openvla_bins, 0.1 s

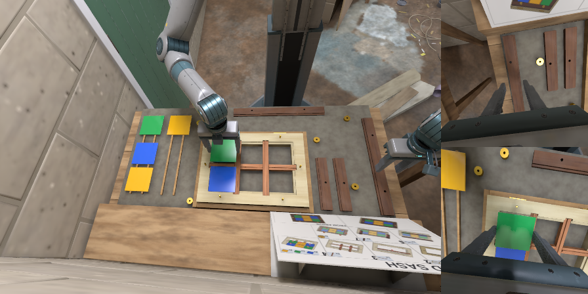R 11 8 891, 13 44 89, 99 1 -15, 99. L 558 70 771, 14 44 89, -99 -2 16, 49. Base. Camera 881, -13 -44 -89

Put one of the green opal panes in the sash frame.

128 129 130 128 128 128 178 128 128 128 128 128 128 97 128 128 128
